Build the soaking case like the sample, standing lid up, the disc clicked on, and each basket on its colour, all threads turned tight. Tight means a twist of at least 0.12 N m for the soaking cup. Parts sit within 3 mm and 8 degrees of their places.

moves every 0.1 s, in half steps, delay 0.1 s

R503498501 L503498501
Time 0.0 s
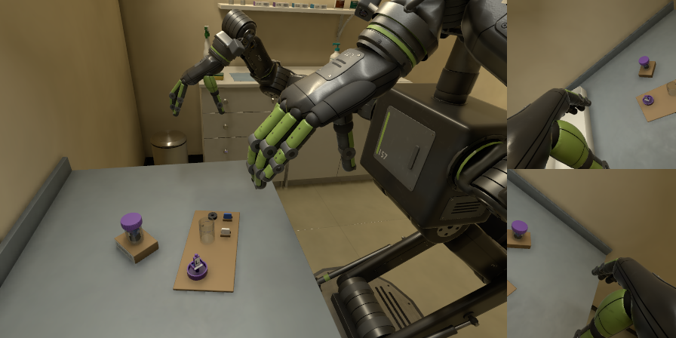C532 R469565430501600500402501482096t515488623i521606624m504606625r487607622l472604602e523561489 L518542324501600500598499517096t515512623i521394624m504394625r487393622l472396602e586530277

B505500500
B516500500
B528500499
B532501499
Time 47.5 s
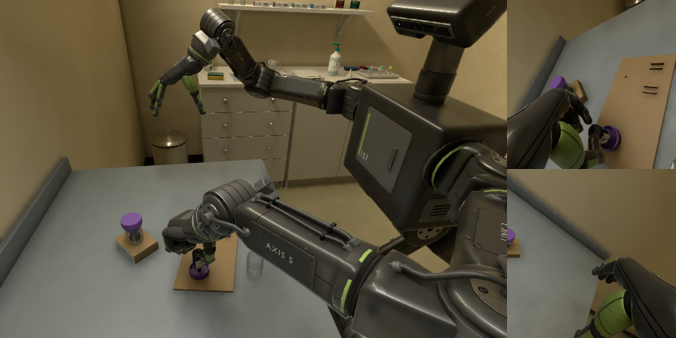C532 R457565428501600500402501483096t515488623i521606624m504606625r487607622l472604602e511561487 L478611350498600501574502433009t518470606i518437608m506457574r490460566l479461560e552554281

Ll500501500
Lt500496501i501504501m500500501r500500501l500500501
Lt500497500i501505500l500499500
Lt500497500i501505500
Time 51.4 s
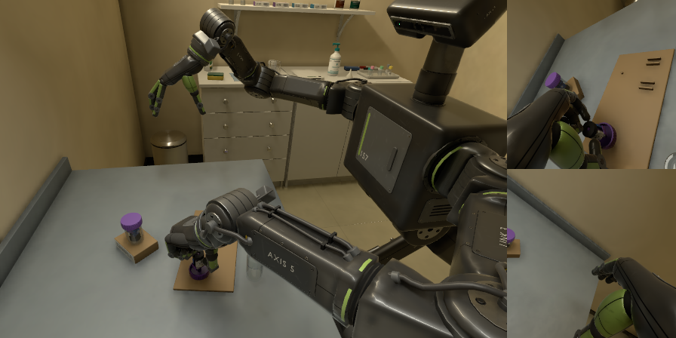C532 R457565428501600500402501483096t515488623i521606624m504606625r487607622l472604602e511561487 L479614349498600501574503433018t517476606i517430608m506456574r490460566l479461559e552556280

Lt501489500i502512500
Li501512500
Lt500494500i500502500
Lt500502498i501503497m500500499
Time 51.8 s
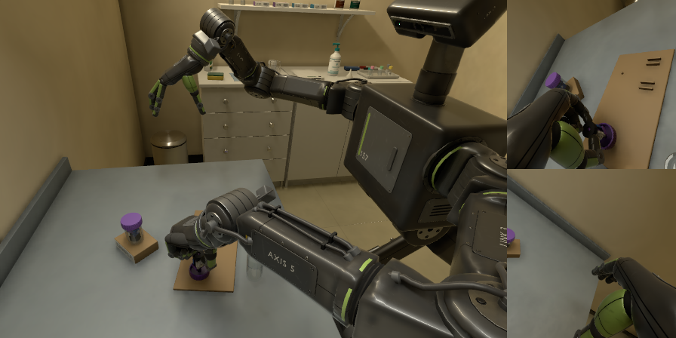C532 R457565428501600500402501483096t515488623i521606624m504606625r487607622l472604602e511561487 L479614349498600501574503433008t517470607i517437610m506456574r490460566l479461559e552556280

Lt500499497i501507495m500500497r500499498l501499498
Lt501495496i502510494r500500497
Li501507497m500500497l501500497
Lt501491497i502509497m500500497r500500497l500500497
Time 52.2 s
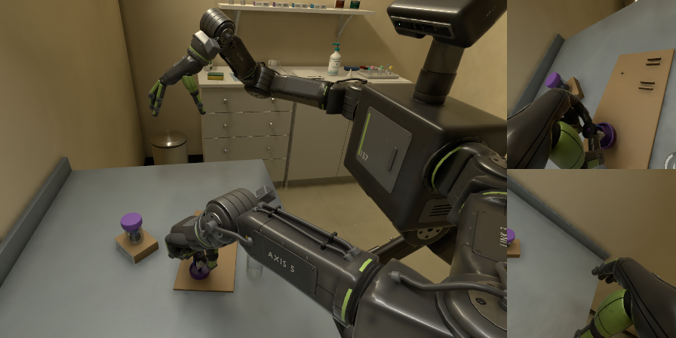C532 R457565428501600500402501483096t515488623i521606624m504606625r487607622l472604602e511561487 L479614349498600501574503433008t518470606i518438607m506456571r490460563l479460558e552556280

Lt500492497m500500497r500500497
Li502510496m500500497r500500497l500500498
Lm500500497r500500497l500499498
hold
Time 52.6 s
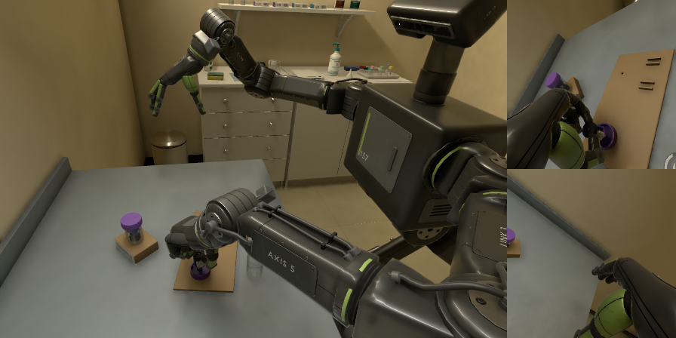C532 R457565428501600500402501482096t515488623i521606624m504606625r487607622l472604602e511561487 L479614349498600501574503433008t518469606i519438608m506456568r491460560l479460555e552556280

Rr500499500 Lm500500497r499499498l500499498
Ri501500500m501500500r500480501l501492504
Ri502500500m502500500r501448487l503463506
Ri502500500r502438457l507439486 Lm500499498r500499499l500499498
Rr502460448l506448460
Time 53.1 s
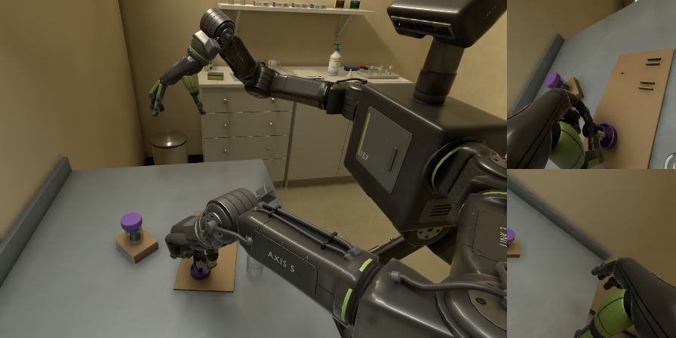C532 R457565428501600500402501483096t515488623i522605624m505606625r487592623l472598605e511561487 L479614349498600501574503433008t518469606i519438608m506456564r490459558l478459552e552556280

Rr502488463l504475456
Rr501499488l500497472 Lr500498499
Rr500500498l500500492
Rr500500498l501500498
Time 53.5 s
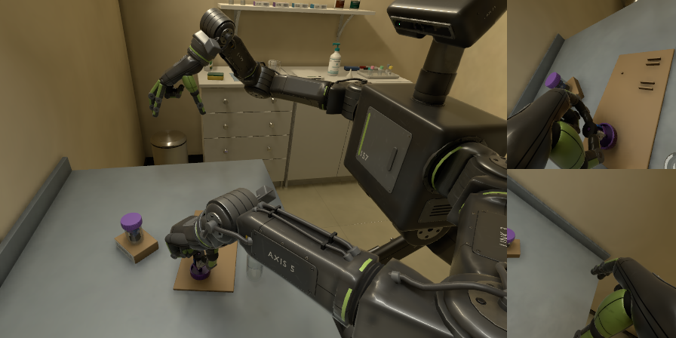C532 R457565428501600500402501483096t515488623i523606624m506606625r490540569l479538564e511561487 L479614349498600501574503433008t518469606i519438608m506455563r490458556l478458551e552556280

Rr500500498l501500498e505488509
Rr500500498l500500498e510472518
Rr500500498l500500499e513464519
Rl500501499e512468515 Le500494500
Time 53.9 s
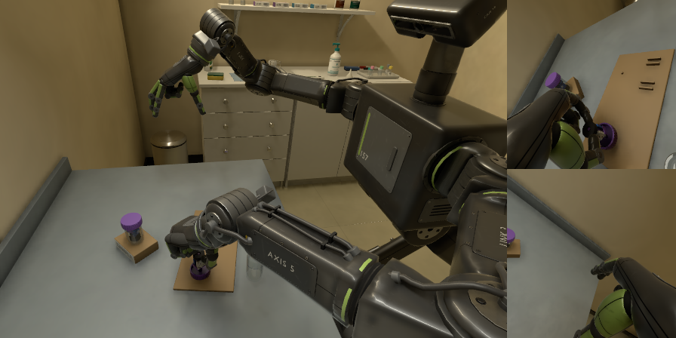C532 R457565428501600500402501483096t515488623i523606624m506606625r490540568l479538560e512558488 L479614349498600501574503433008t518469606i519438608m506455563r490457556l478458551e552556280

R502498499496502499500t500508501i500489501m500492500e512474515 L502496499
R501500497484508497500t500512501i500485501m500488500 L500486500
R503506497468518492500t500514501i501487500m500488500 L501480502502500499500
R506506494449530486500t500512500i501489500m500488500 L501472502
